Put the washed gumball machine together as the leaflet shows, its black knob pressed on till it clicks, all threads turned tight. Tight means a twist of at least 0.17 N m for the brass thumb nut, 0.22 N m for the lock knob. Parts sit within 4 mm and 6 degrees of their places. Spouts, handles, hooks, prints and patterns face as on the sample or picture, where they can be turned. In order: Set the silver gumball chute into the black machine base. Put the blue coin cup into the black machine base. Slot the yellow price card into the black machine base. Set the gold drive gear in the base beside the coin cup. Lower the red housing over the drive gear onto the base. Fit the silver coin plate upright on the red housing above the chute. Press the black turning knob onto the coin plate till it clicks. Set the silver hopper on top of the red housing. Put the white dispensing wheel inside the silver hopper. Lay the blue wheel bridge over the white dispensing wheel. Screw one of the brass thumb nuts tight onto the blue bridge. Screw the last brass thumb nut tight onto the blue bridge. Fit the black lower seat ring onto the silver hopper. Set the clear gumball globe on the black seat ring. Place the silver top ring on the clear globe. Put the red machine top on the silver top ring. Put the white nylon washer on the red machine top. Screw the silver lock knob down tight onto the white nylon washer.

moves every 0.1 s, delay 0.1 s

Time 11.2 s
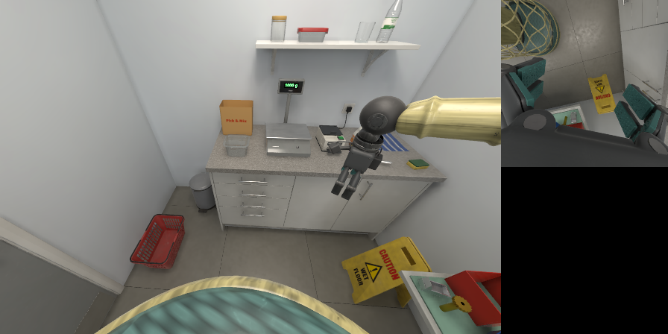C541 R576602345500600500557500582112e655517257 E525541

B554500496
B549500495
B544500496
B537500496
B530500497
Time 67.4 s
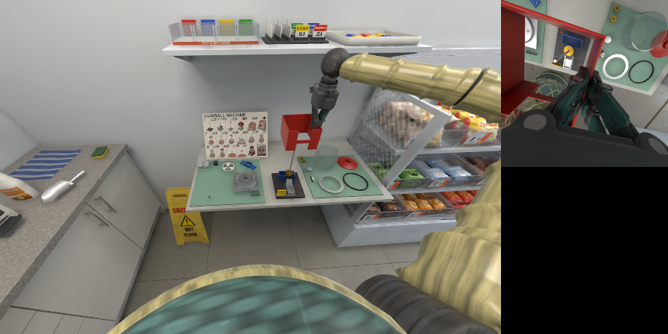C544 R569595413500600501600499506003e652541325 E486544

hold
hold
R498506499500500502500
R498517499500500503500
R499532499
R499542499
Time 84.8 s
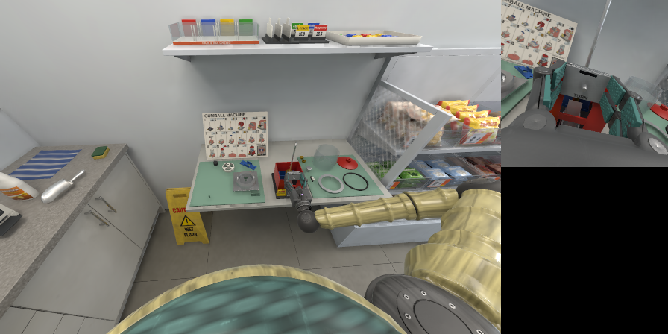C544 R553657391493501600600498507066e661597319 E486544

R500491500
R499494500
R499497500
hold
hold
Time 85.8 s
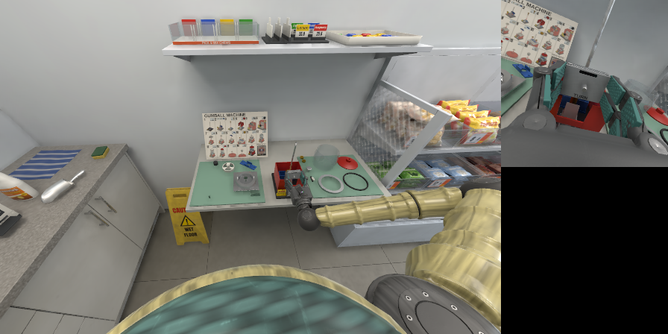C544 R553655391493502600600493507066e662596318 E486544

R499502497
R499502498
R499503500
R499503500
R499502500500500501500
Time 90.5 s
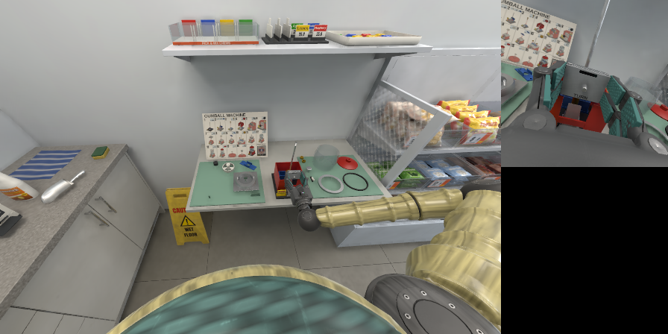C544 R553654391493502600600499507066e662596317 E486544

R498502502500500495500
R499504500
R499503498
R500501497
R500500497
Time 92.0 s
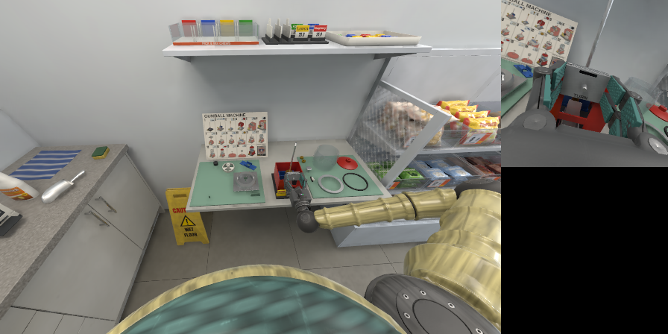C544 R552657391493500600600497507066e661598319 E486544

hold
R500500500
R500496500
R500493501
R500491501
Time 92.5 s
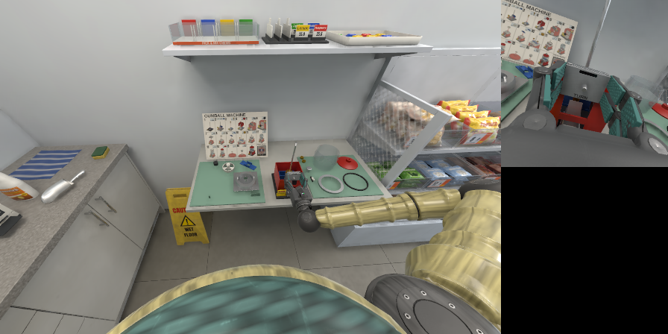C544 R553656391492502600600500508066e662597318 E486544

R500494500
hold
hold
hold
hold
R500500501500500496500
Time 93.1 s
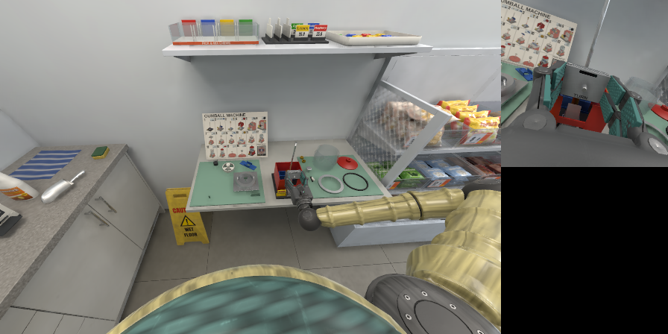C544 R553654391492502600600500508066e662596317 E486544

R500500502501500494500
R500502502501500495500
R500503500
R499502499500500499500
R499501497
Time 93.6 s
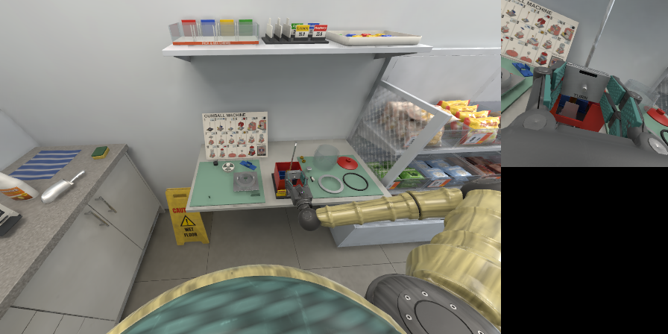C544 R553656392493502600599493508066e662596318 E486544

R499500496
R500500497
hold
R499501500
R499502500
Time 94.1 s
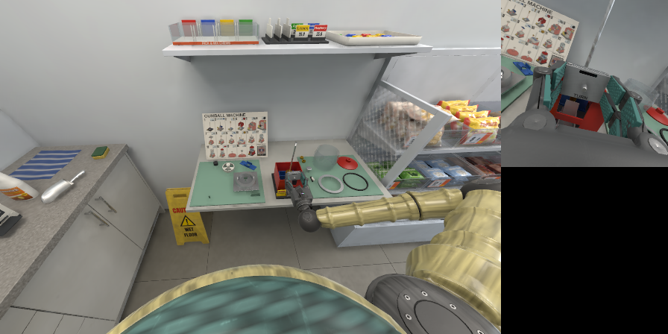C544 R553656391493502600599493508066e662596317 E486544

R499503500
R499503500500500501500
R498502500500500502500
R499503500499500503500
R499504499499500504500
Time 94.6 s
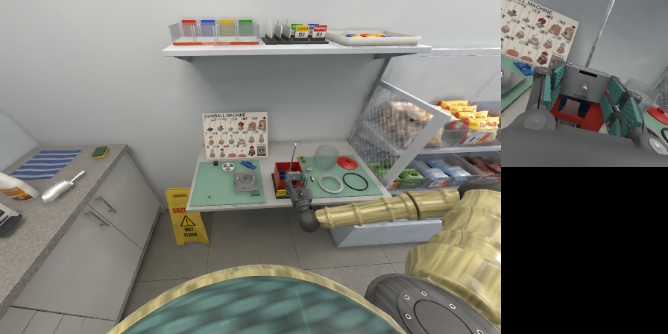C544 R553657391493501600600494508066e661597319 E486544

R500505499499500504500
R500506499498500505500
hold
hold
R499502500
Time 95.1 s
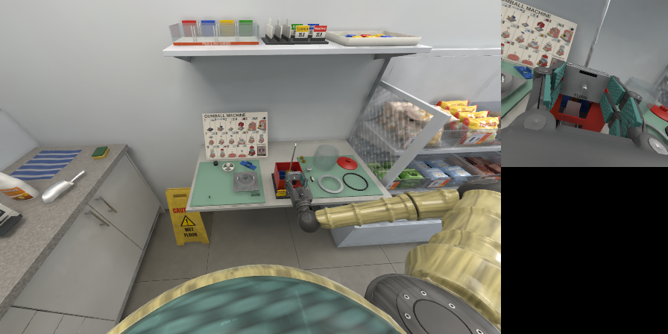C544 R553657391493500600600498507066e661597319 E486544

R499498500
R498495500
R498493500
R499494500
hold
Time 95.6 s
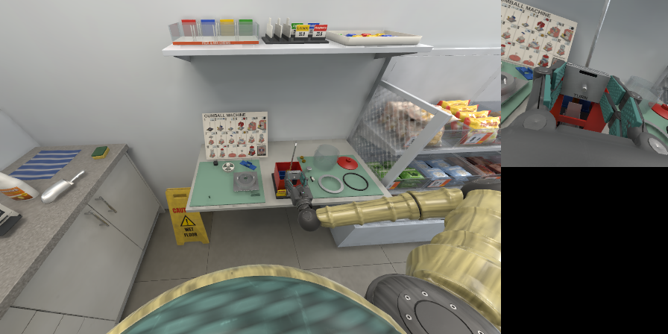C544 R553655391493502600600500508066e662596317 E486544

hold
hold
hold
R499501499501500496500
R499503498501501493500
R499504499501501494500
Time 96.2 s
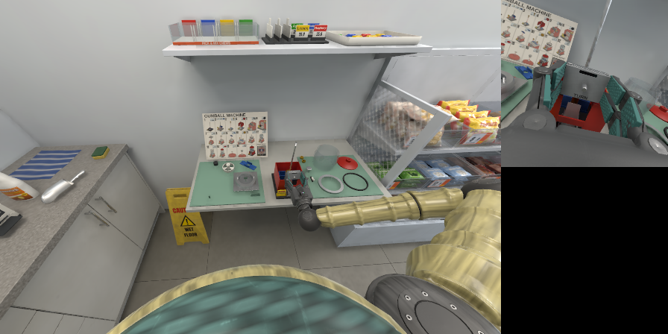C544 R553655391493502600600496507066e662596318 E486544

R499504500
R499503499500500500500
R500501497
R500501498
R499501499
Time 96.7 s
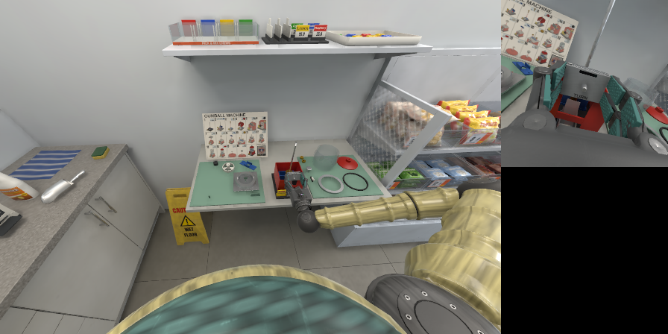C544 R553657390494502600600493507066e661597319 E486544

R499501499e500504498
R499500499500501500500
R499500499
hold
R499501499
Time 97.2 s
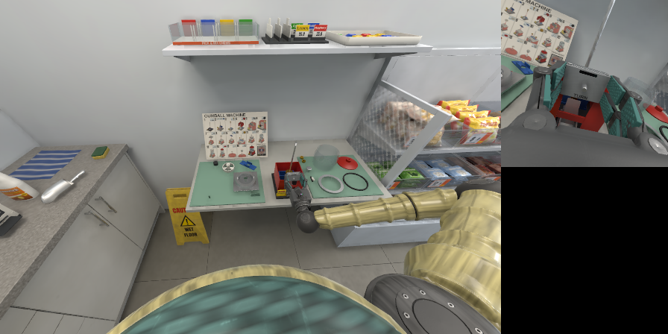C544 R552657390494502600600493506066e661598319 E486544

R499501499
R500502499500500504500
R501503499500500507500
R501502499500500505500
hold
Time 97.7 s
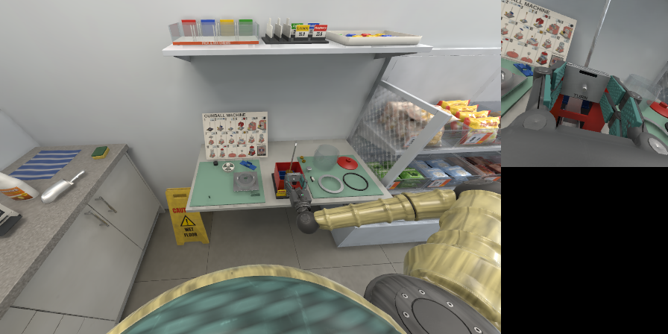C544 R553659390494501600600499506066e661598319 E486544

hold
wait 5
R499506498
R499512498
R500516499
R500516499
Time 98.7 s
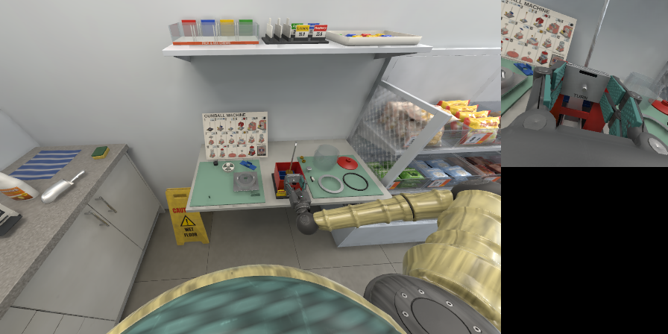C544 R553661390494501600600499506066e660600320 E486544

R499513499
R499511500
R500510500
R500507499
R499503499
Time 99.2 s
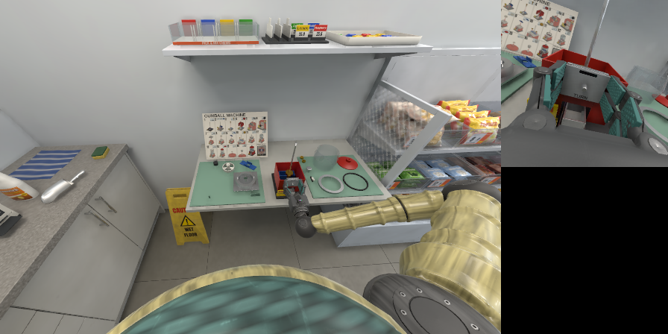C544 R553668390494502600600499506066e658602322 E486544

hold
hold
hold
R499500500500500500510
R499500500500500500506
hold
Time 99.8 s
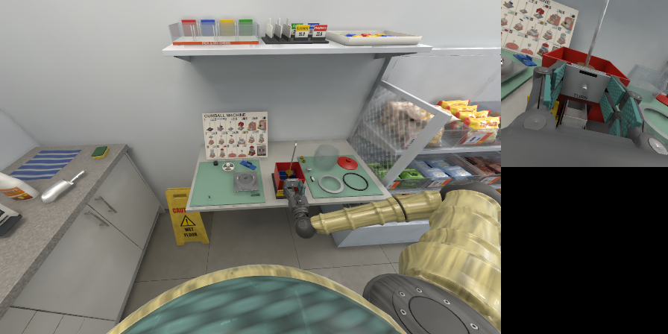C544 R553669390494502600600499506067e657603323 E486544

hold
R500500494
R501499485
R500498473499500500500
R497497464
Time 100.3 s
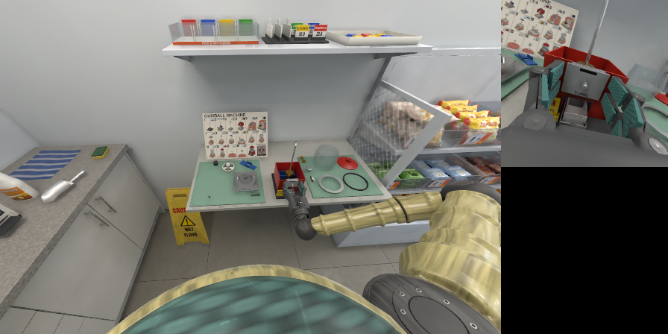C544 R553669387494502600600499506072e658603322 E486544

R488498467496500500472
R476499481492500500500e493508509
R461500499486500499500
R447501511481500499500
R440500518477500499500
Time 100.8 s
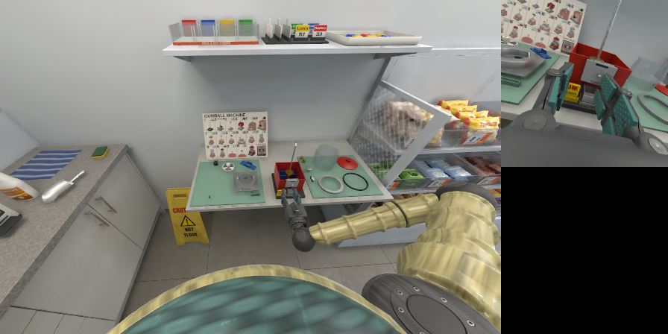C544 R544669376494514599600500506043e654606325 E486544

R439500521474500498500
R442498522473500498500e458497542
R446498524473500499500e460497536
R450498527473500499500e461491534
R454496531472499499500e461483532
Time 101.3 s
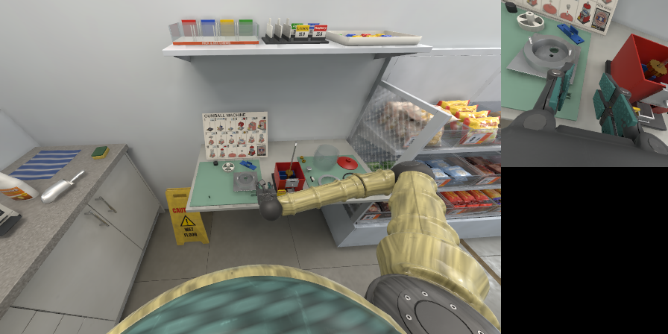C544 R513669387496556582600499506044e632606349 E486544

R457495533471499499500e462481529
R459495537471500499500e459483528
R458495542470500499500e453487528
R456496546473500499500e447492527
R454498546477500499500e441497525
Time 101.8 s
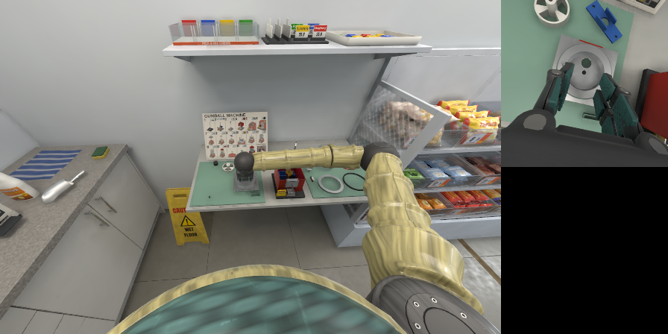C544 R489667407498590543600499506044e609598365 E486544

R453500545481500499500e437501522
R453502545485500500500e434502519
R453504545488500500500e431505515
R453505544491500500500
R453507543493500500500
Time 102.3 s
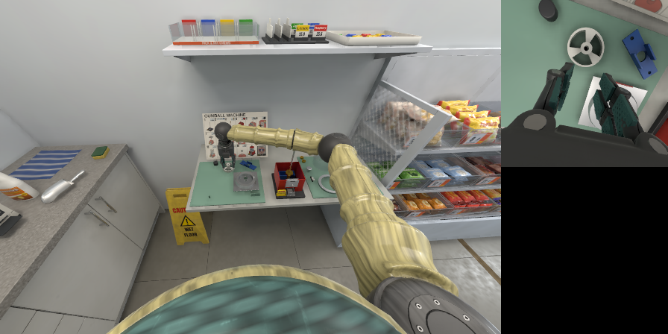C544 R464666432500600510600500507044e574598376 E486544

R455507541495500499500
R463507533498500499500
R474508524500500499500
R487509514
R496510506
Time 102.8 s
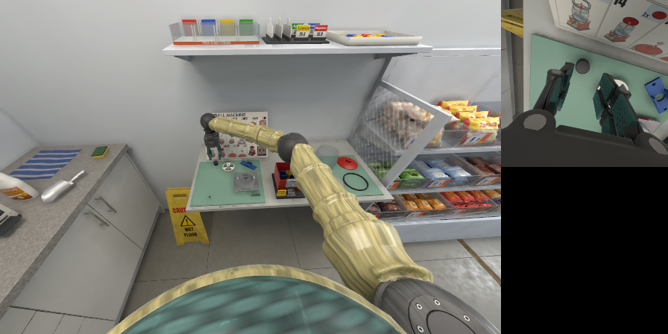C544 R443670451500600499600500507044e538599377 E486544

R501509501
hold
hold
R500500500
hold
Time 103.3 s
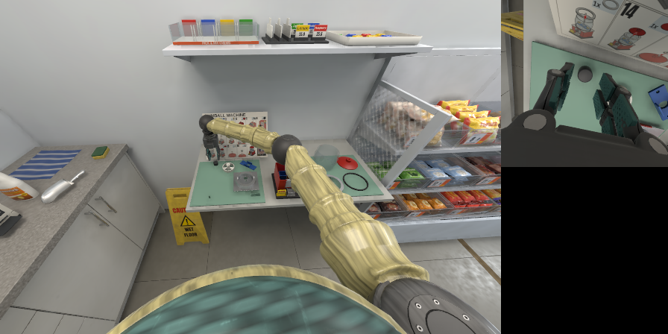C544 R441673452500600500600499507044e534600377 E486544

R501507499
R501516498
R501522498
R500524499
R500520499
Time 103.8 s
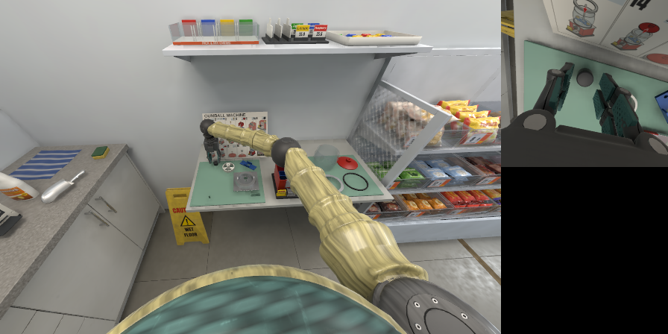C544 R441680452501600501600499507044e534603376 E486544

R499513499500500501500
R500506499
hold
hold
R499500500500500500472
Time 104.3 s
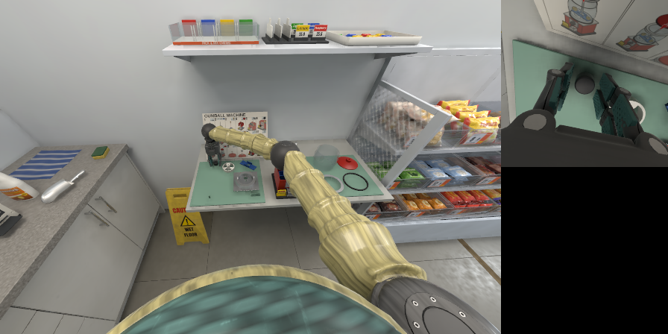C544 R441685451500600500600500507044e533606375 E486544

hold
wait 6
R500499500
hold
hold
R500500500
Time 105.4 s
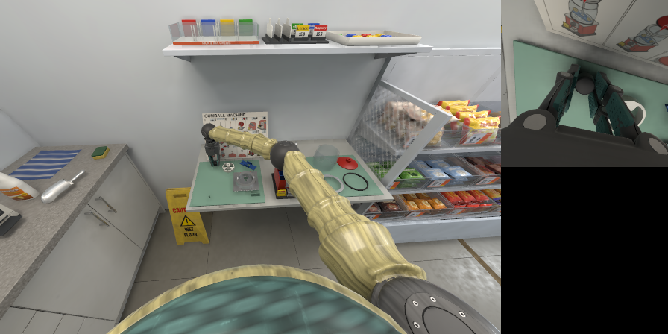C544 R441685452500600500600500507027e533606375 E486544

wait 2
R500492500
R501482499
R506473496502500500500e518491505
R512469491505500500500
R522474485509500500500
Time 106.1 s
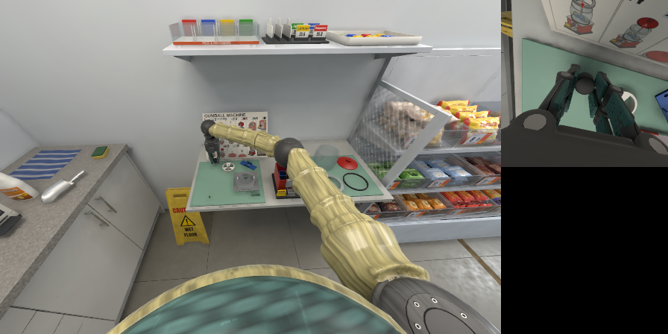C544 R443677450500600503600500507027e537603376 E486544

R531484478513500501500
R538492473516500501500
R543491470518500501500
R546489467520500501500e572493490
R549487465522500501500e572495485
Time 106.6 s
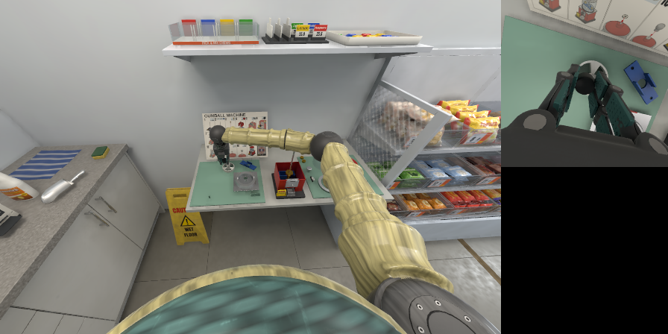C544 R461669438498595532600500507027e570597377 E486544

R552485464524500501500e570495481
R554483465526500501500e566495478
R554481466528500501500e561499475
R553479468529500501500e558503472
R553477469529500501500
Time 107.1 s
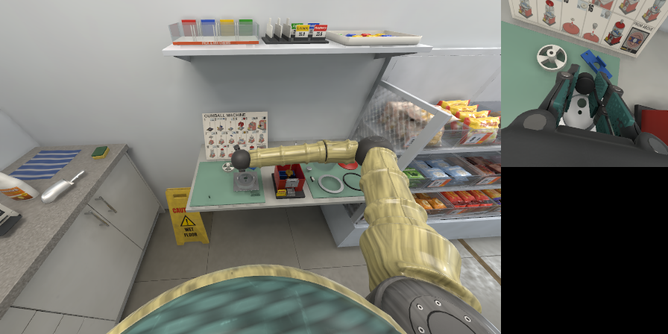C544 R489659419495570572600500507027e607595367 E486544

R554479469528501501500
R556482468527501501500
R557488467525500501500
R557494466522500501500
R557500465518501501500
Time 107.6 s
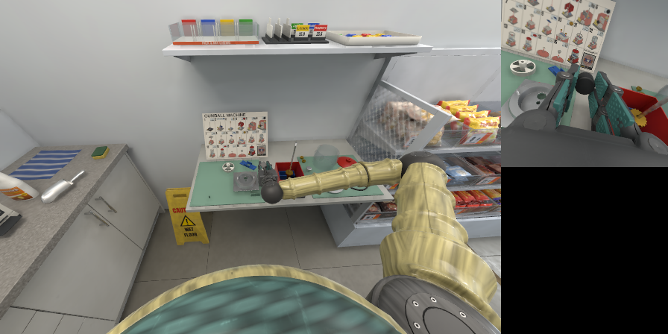C544 R519649402493529595600500507027e636597348 E486544

R556504465516501500500
R554508466514500500500e541504449
R551512468511500500500
R541521474508500500500
R528531482506501500500
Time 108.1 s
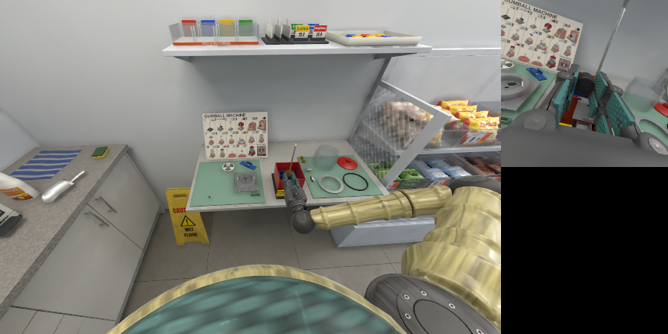C544 R547653385493505600600500507027e658598322 E486544

R515536491
R506534497
R502524499500500500500
R501514499
R500506499
